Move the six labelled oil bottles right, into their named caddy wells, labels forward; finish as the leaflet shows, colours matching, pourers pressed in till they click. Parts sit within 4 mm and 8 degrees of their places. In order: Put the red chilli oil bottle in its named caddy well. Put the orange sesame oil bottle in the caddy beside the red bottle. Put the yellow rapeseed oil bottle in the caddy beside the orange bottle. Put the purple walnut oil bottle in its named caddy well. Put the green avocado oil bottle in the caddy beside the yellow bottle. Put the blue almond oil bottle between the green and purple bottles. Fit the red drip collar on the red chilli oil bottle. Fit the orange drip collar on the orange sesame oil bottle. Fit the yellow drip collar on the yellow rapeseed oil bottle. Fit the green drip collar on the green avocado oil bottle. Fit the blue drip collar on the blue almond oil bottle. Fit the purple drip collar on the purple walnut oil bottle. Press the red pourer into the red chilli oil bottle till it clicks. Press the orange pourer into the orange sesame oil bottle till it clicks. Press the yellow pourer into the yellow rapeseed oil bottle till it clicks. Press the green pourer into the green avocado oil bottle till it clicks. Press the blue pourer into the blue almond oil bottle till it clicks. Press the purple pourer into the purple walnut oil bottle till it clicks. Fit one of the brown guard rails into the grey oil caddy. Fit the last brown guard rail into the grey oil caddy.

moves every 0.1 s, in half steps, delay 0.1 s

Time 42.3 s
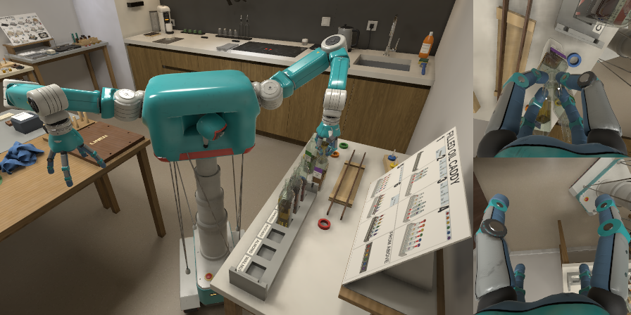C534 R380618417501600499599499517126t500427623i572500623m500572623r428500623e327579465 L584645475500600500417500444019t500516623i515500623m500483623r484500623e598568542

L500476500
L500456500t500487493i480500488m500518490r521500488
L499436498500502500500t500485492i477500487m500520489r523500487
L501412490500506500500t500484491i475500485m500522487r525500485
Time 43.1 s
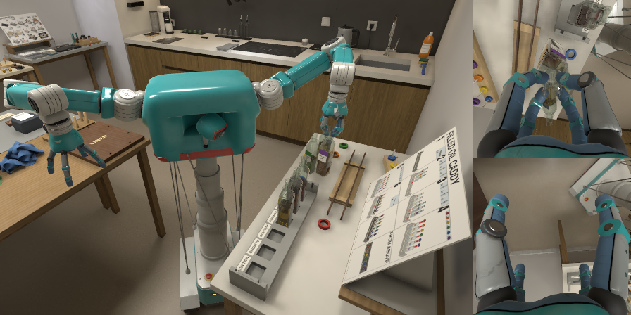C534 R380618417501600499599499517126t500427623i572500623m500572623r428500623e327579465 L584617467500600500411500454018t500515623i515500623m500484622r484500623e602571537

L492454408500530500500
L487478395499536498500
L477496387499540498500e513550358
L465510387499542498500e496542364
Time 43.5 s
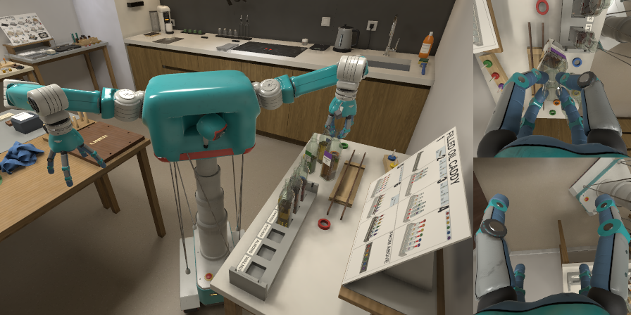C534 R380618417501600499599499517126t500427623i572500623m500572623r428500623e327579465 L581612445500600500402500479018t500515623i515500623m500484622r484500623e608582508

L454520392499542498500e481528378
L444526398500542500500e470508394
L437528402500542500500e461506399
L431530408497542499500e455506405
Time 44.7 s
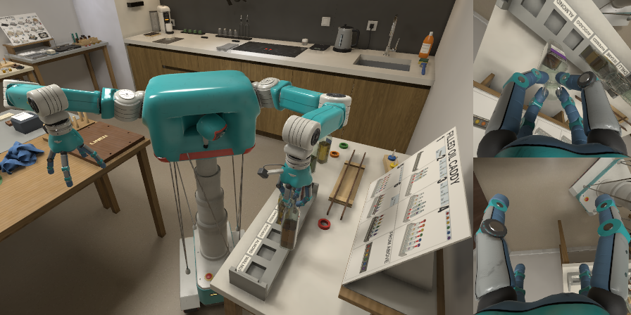C534 R380618417501600499599499517126t500427623i572500623m500572623r428500623e327579465 L531631387500600500423500564018t500515623i515500623m500484622r484500623e569590448

L411512444498518501500
L425510455497510499500
L441506466497504499500
L461502479
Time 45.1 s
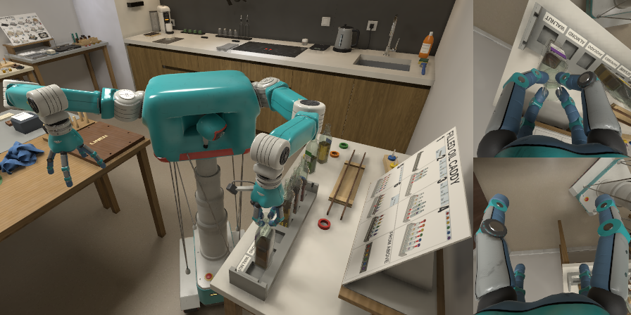C534 R380618417501600499599499517126t500427623i572500623m500572623r428500623e327579465 L515635376500600500430500571018t500515623i515500623m500484622r484500623e548591440

L477500489
L490498495500500500500i474499483m499522487r526499484
Li474499483m499522487r526499484
L499494503i474499482m499522487r526499483
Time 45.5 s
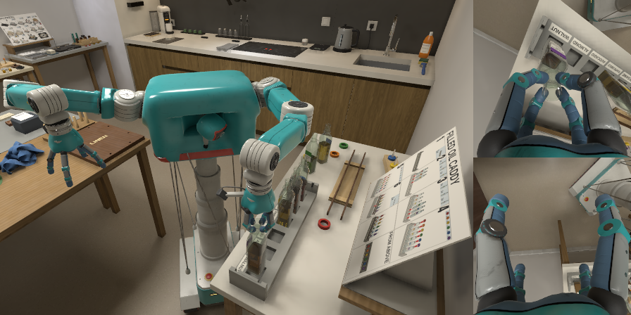C534 R380618417501600499599499517126t500427623i572500623m500572623r428500623e327579465 L512636374500600500430500571018t500515623i515500623m500484622r484500623e543591439

Li473499482m499522487r526499483
Li473499482m499522487r526499483
Li474499482m499522487r526499483
L499494503i474499482m499522487r526499483
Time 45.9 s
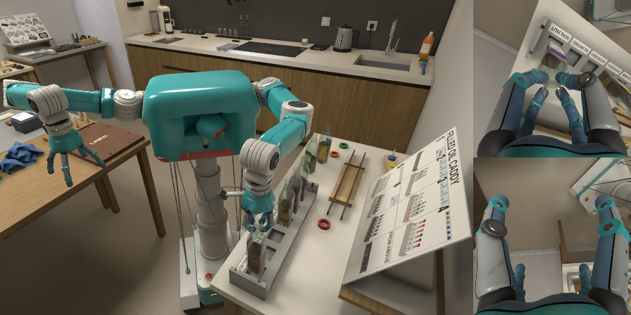C534 R380618417501600499599499517126t500427623i572500623m500572623r428500623e327579465 L512635375500600500430500571018t500515623i515500623m500484622r484500623e543591439

Li474499482m499522487r526499483
L499492503i474499483m499522487r526498484
Li474498483m499522487r526498484
L499494503i474498483m499522488r526498484
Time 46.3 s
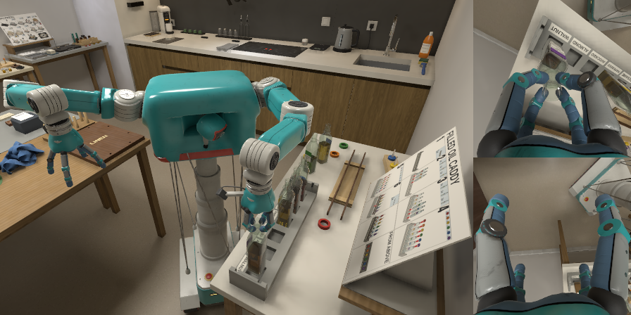C534 R380618417501600499599499517126t500427623i572500623m500572623r428500623e327579465 L512635375500600500430500571018t500515623i515500623m500484622r484500623e543591439

Li474498482m499522487r526498483
L499496503i474498482m499522487r526498483
L499498503i474498482m499522487r526498483
L500502504500498500500i474498483m499522488r526498484
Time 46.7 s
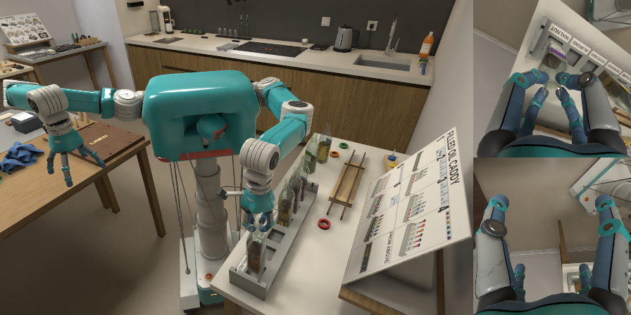C534 R380618417501600499599499517126t500427623i572500623m500572623r428500623e327579465 L512636375500600500430500571018t500515623i515500623m500484622r484500623e543591439

L500502504i474498483m499522488r526498484
L499504503i474498482m499522487r526498483
L499506503i474498482m499522487r526498483
L499514503i474498482m499522487r526498483
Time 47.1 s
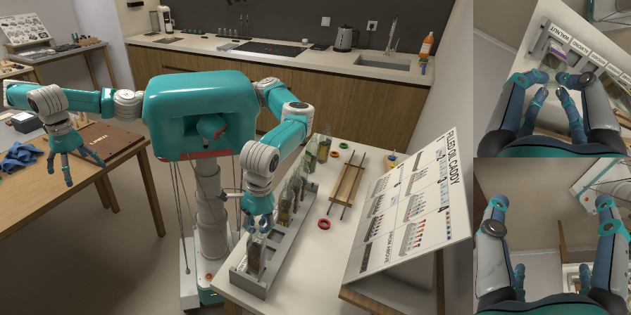C534 R380618417501600499599499517126t500427623i572500623m500572623r428500623e327579465 L512638375500600500429500570018t500515623i515500623m500484623r484500623e544592439

L499520503i474498482m499522487r526498483
L499522503i474498482m499522487r526498483
L499516503i474498482m499522487r526498483
L499508503i474498482m499522487r526498483
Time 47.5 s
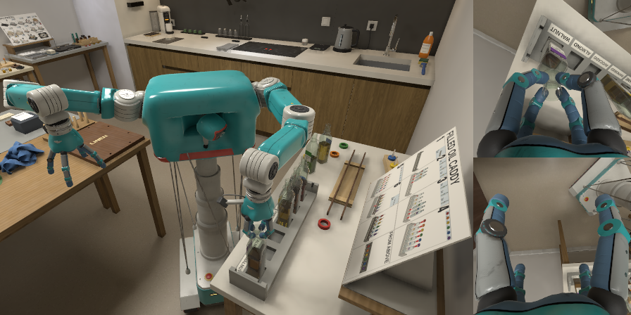C534 R380618417501600499599499517126t500427623i572500623m500572623r428500623e327579465 L512643375500600500429500570018t500515623i515500623m500484623r484500623e545595439

Li474498483m498522488r526498484
Li474498483m498522488r526498484
Li473498483m498522488r526498484
Li473498483m498522488r526498484
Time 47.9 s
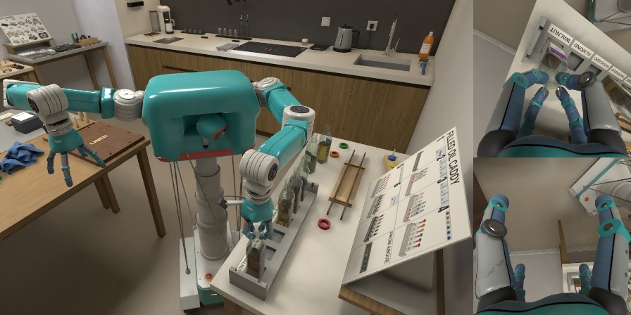C534 R380618417501600499599499517126t500427623i572500623m500572623r428500623e327579465 L512643375500600500429500570018t500515623i515500623m500484623r484500623e545595439

Lt500491496i485499493m499512495r514499493
L501498502t500501500i499500500m500501500r501500500
L501496502t500502500i501500500m500499500r499500500
L501494502t500502500i502500500m500497500r498500500
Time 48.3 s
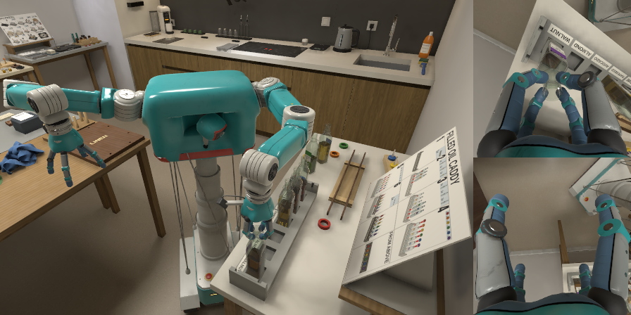C534 R380618417501600499599499517126t500427623i572500623m500572623r428500623e327579465 L512643375500600500429500570022t500517623i517500624m500482623r482500624e545595439

L500486500t500503499i503500499m500496499r497500499
L498472501t500508499i508500499m500492499r492500499
L500452507t500514500i516500499m500486500r486500500
L505428511i514500500
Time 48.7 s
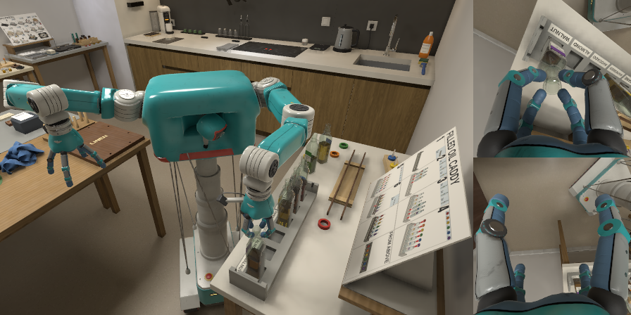C534 R380618417501600499599499517126t500427623i572500623m500572623r428500623e327579465 L512638375500600500429500570036t500525622i523500623m500476622r476500623e545592439

L521414530i509500501m500492501
L541416559
L560428585500498500500e615462544
L573450603e623462558
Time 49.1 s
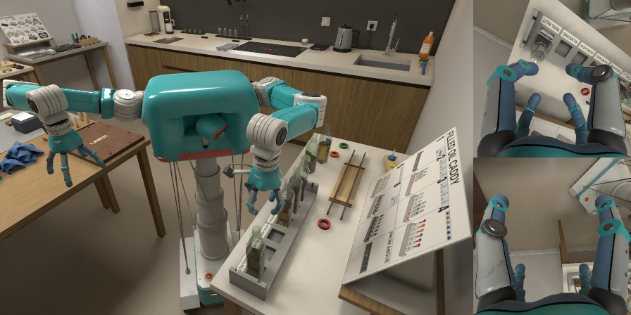C534 R380618417501600499599499517126t500427623i572500623m500572623r428500623e327579465 L520621386500600499429500570051t500532623i533500623m500468623r468500623e560583445

L578472614
L578492619
L579506620
L579514620
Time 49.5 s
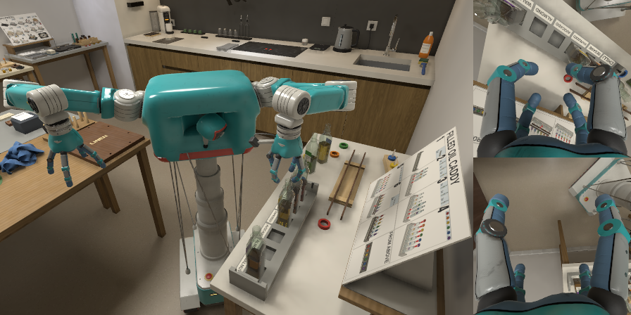C534 R380618417501600500599499517126t500427623i572500623m500572623r428500623e327579465 L536618411500600499428501570051t500532623i533500623m500468623r467500623e585581462

L578518619503498501500
L577522617
L573522610
L563520595
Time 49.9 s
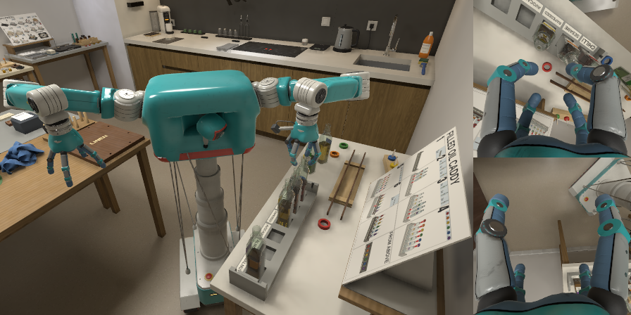C534 R380618417501600500599499517126t500427623i572500623m500572623r428500623e327579465 L553622435500600499428500569051t500532623i533500623m500468623r467500623e603582487

L548516574
L530510548
L516504525
L506500510
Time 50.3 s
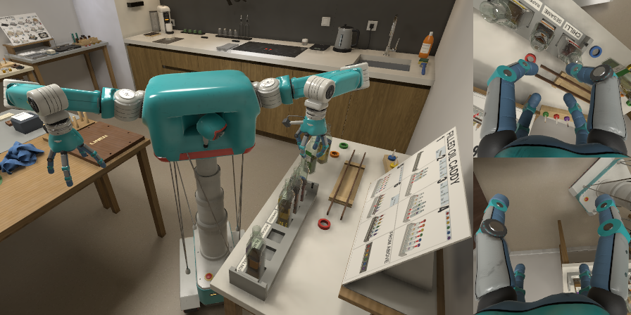C534 R380618417501600499599499517126t500427623i572500623m500572623r428500623e327579465 L561625447500600499428500569051t500532623i533500623m500468623r467500623e607581502

hold
L500498500
hold
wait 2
B500500493
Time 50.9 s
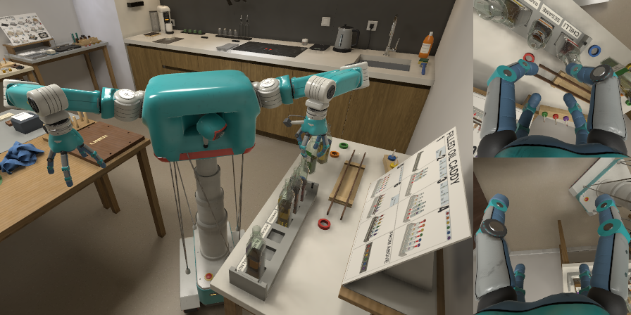C534 R380618417501600499599499517126t500427623i572500623m500572623r428500623e327579465 L561625447500600500428500569051t500532623i533500623m500468623r467500623e607581502

B500500481
B500500465
R498498504 B500499451
R497498502 L497498499 B500498441
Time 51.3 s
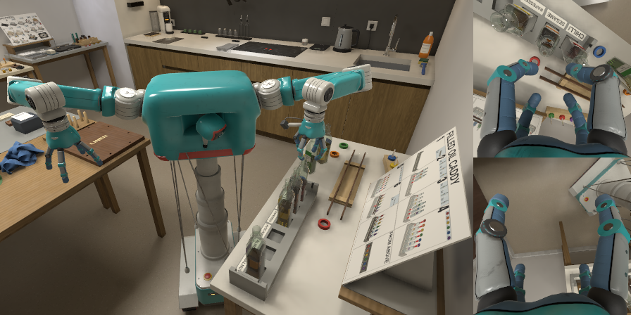C534 R373618425501600499600499508126t500427623i572500623m500572623r428500623e323579477 L555625439500600500434500575051t500532623i533500623m500468623r467500623e606581490

L498498497 B500497433
B500495428
B501493426
B501491428
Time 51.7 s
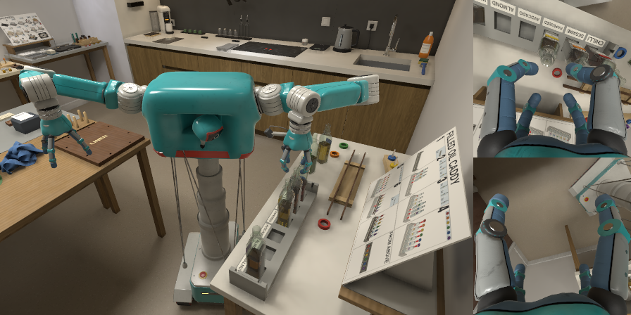C534 R357617446501600499599499487126t500427623i572500623m500572623r428500623e320579507 L539625421500600500451500587051t500532623i533500623m500468623r467500623e599581460

B500489434
B499488441
B498485452
B497483464
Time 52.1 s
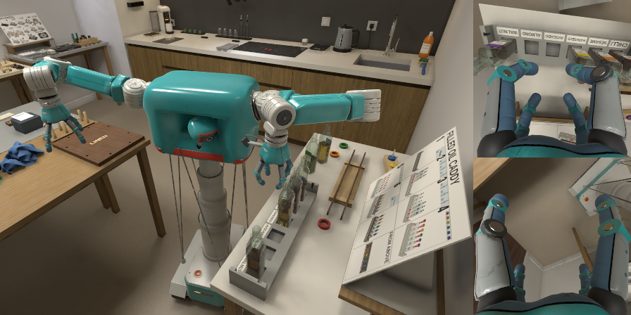C534 R348618465500600499595499469126t500427623i572500623m500572623r428500623e323579532 L522625407500600500468500595051t500532623i533500623m500468623r467500623e588581434

B496482475
B497481486
R502496501 L503498504 B502480493
B512480501
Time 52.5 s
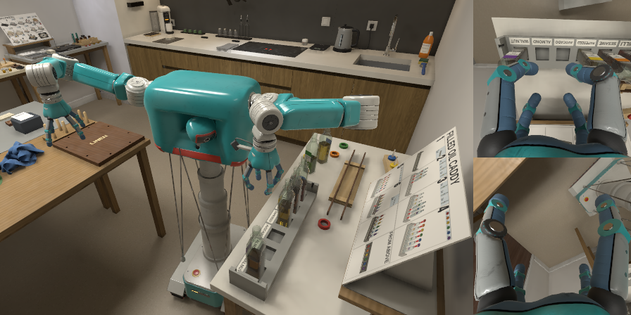C534 R345617472500600499593499463126t500427623i572500623m500572623r428500623e324579540 L514625402500600500475500597051t500532623i533500623m500468623r467500623e582581424

L498498499 B518480514
B514481520
R504498497 B504481523
L507494512 B498481529
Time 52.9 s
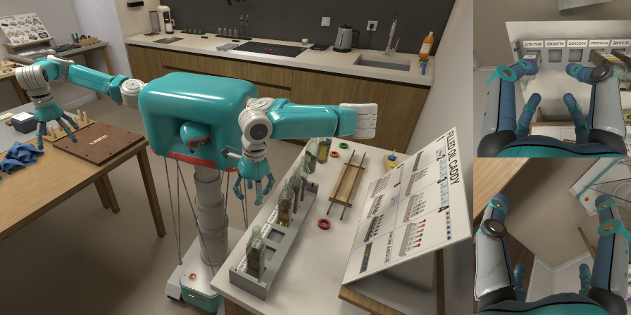C534 R342618461501600500594499465126t500427623i572500623m500572623r428500623e320579531 L513626396500600501473499596051t500532623i533500623m500468623r467500623e581581421

B497483520
B497484524
B497484539
L502498501 B497484548
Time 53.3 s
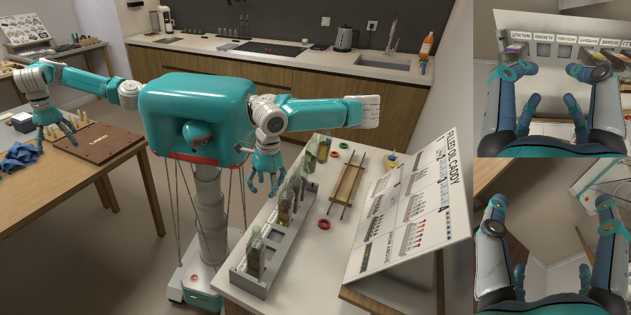C534 R346618452501600499596499473126t500427623i572500623m500572623r428500623e318579519 L522625402500600500465500593051t500532623i533500623m500468623r467500623e588581433

R501496506 B497486553
B497488559
R501498496 L502500497 B498489569
B498490575
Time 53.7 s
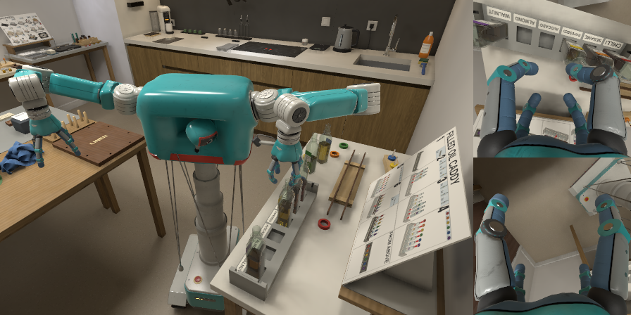C534 R356618434501600499600499490126t500427623i572500623m500572623r428500623e317579494 L539625415500600500449500586051t500532623i533500623m500468623r467500623e597581457

L500496503 B498492578
R501498501 B498495579
B498497581
B498499581
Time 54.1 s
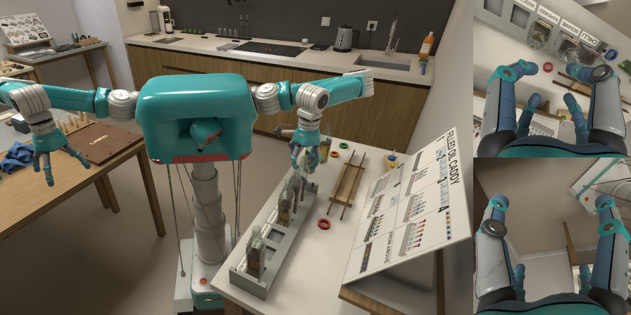C534 R374618412501600499599499513126t500427623i572500623m500572623r428500623e322579462 L556625436500600500430500572051t500532623i533500623m500468623r467500623e603581490

B500501578
B501504574
B501505571
B501507566
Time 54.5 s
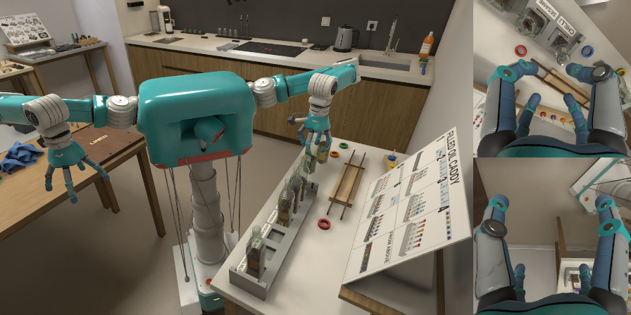C534 R395618396501600500594499534126t500427623i572500623m500572623r428500623e333579433 L567625458500600500417500555051t500532623i533500623m500468623r467500623e602581521

B501509556
L500498500 B501511545
R500498500 B500512536
L500498500 B500513526
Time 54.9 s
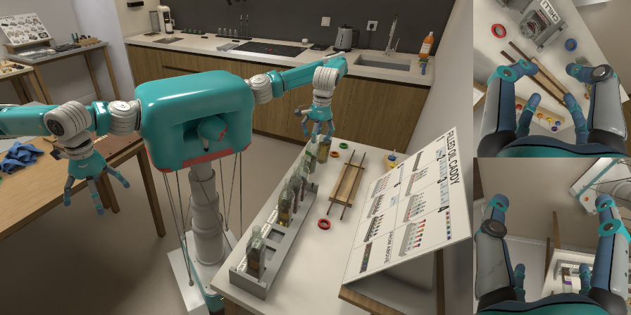C534 R411618387501600500588499547126t500427623i572500623m500572623r428500623e344579415 L572625473500600500410500543051t500532623i533500623m500468623r467500623e598581540

B499514516
R497498503 L498496498
hold
hold
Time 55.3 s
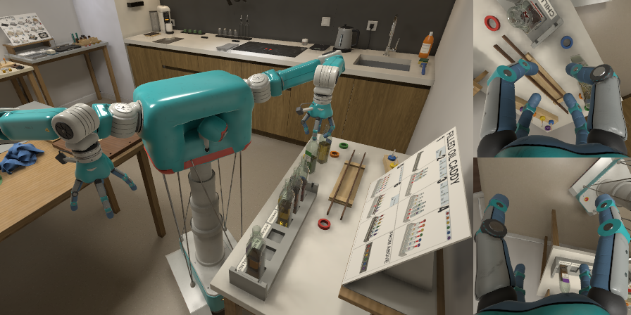C534 R413618385501600500587499550126t500427623i572500623m500572623r428500623e347579412 L573625475500600500408500540051t500532623i533500623m500468623r467500623e597581543

hold
B500500500
E489500
E464500
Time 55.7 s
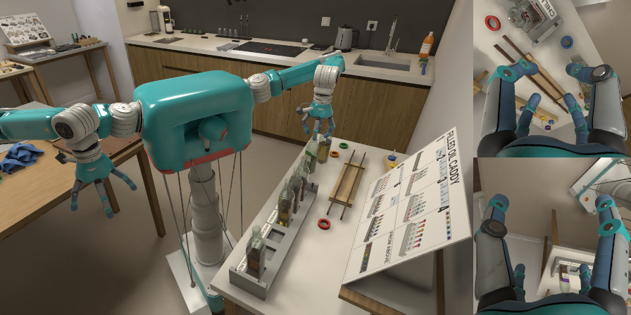C534 R414618385501600500587499550126t500427623i572500623m500572623r428500623e347579411 L573625475500600500408500540051t500532623i533500623m500468623r467500623e597581543

E433500
E411500
E408500
E427500
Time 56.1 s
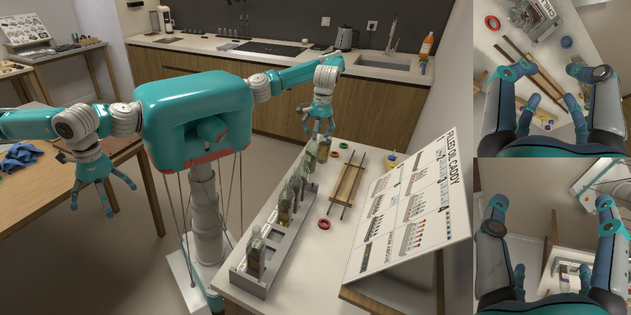C534 R414618385501600500587499550126t500427623i572500623m500572623r428500623e347579411 L573625475500600500408500540051t500532623i533500623m500468623r467500623e597581543

hold
hold
hold
hold
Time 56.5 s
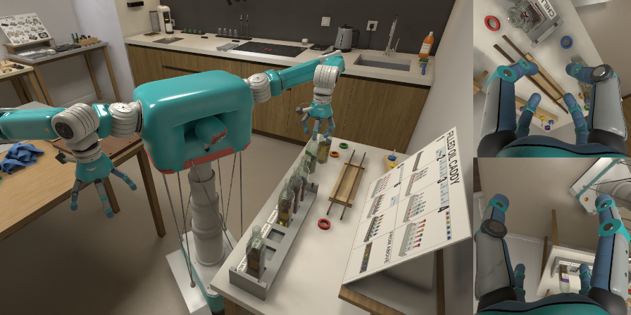C534 R413618385501600500587499550126t500427623i572500623m500572623r428500623e347579412 L573625475500600500408500540051t500532623i533500623m500468623r467500623e597581543

hold
hold
hold
L502490512
L506480526
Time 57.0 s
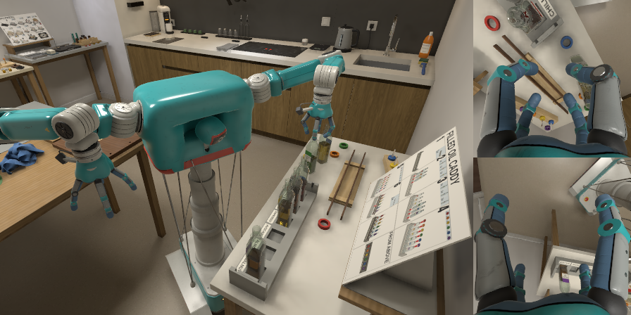C534 R413618385501600500587499550126t500427623i572500623m500572623r428500623e347579412 L573625476500600500408500540051t500532623i533500623m500468623r467500623e597581544

L510472554
L516474577
L520496592
L522522590
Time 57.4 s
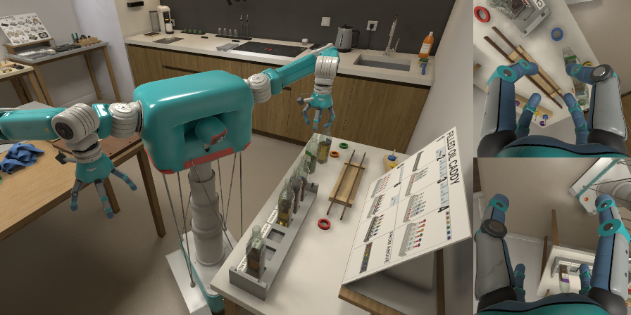C534 R413618385501600500587499550126t500427623i572500623m500572623r428500623e347579411 L577621491500600499408500540051t500532623i533500623m500468623r467500623e590576562

R498498501 L519550577
L514564558
L509554536500498500500
L502534519
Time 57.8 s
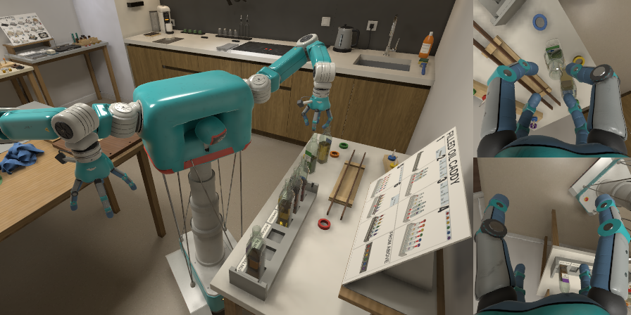C534 R413618385501600500587499550126t500427623i572500623m500572623r428500623e347579412 L580633504500600500408500540051t500532623i533500623m500468623r467500623e579572576

L501516507
R500498500 L501504504
hold
hold
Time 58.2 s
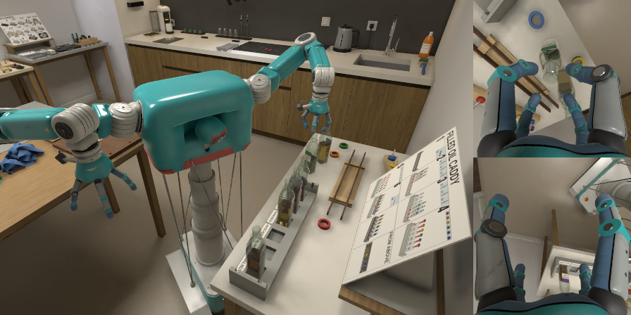C534 R413618385501600500587499550126t500427623i572500623m500572623r428500623e347579412 L580635505500600500408500540051t500532623i533500623m500468623r467500623e578571577

hold
hold
L499498498
hold
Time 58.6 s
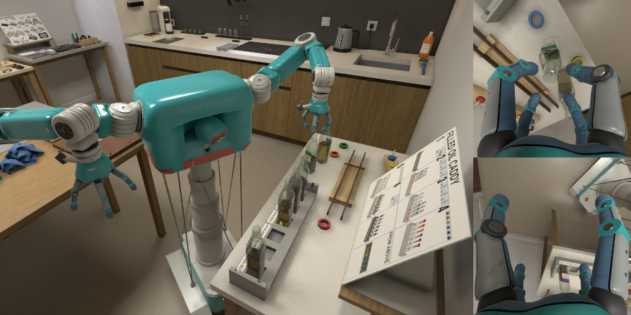C534 R413618385501600500587499550126t500427623i572500623m500572623r428500623e347579412 L580635505500600500408500539051t500532623i533500623m500468623r467500623e578571577

hold
L500498500
hold
hold
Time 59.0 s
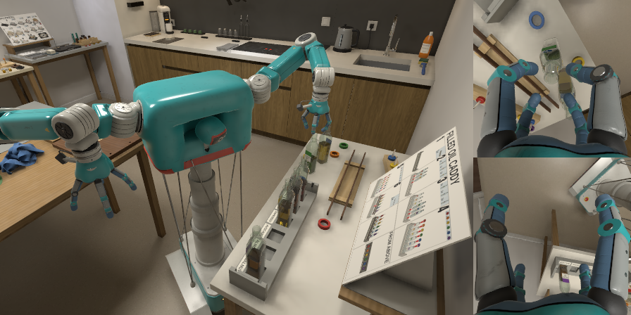C534 R413618385501600500587499550126t500427623i572500623m500572623r428500623e347579412 L580635505500600500408500539051t500532623i533500623m500468623r467500623e579572577

L503506500t500495500i494500500m500505500r506500500
L506518501
L504532502i494500500m500505500
L501540502t500495500i494500500m500505500r506500500
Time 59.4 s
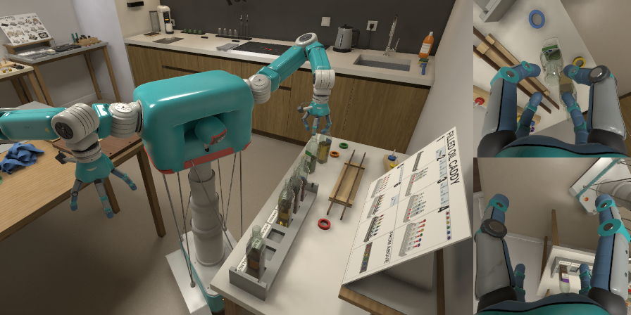C534 R413618385501600500587499550126t500427623i572500623m500572623r428500623e347579412 L581640504500600500408500540043t500528623i528500624m500472623r472500623e579572576

L501536502t500496500i494500500m500505500r506500500
L501524502t500495500i494500500m500505500r506500500
L498510501t500495500i494500500m500506500r506500500
Li494500500m500506500r506500500
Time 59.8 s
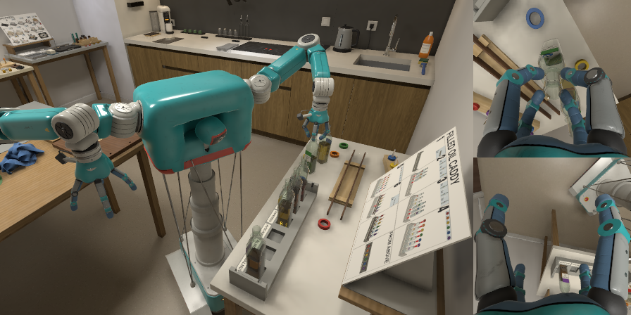C534 R413618385501600500587499550126t500427623i572500623m500572623r428500623e347579412 L581646505500600500408500540032t500522623i521500624m500477623r478500624e581572575

Lt500495501i494500500m500506500r506500500
L500498500t500495500i494500499m500506499r506500499
Lt500495500i494500500m500506500
Lt500494499i498500499m500506499r501500499
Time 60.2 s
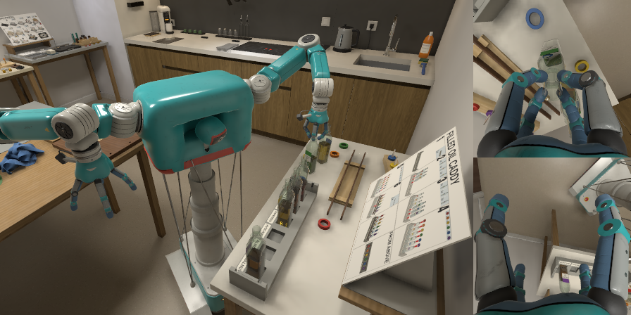C534 R413618385501600500587499550126t500427623i572500623m500572623r428500623e347579412 L581646505500600500408500540022t500518624i517500624m500483624r482500624e581572575

Lt500493497i489500495m500509496r511500495
Lt500487493i480500488m500519489r521500489
L500496500r522500488
L500488500r520500489
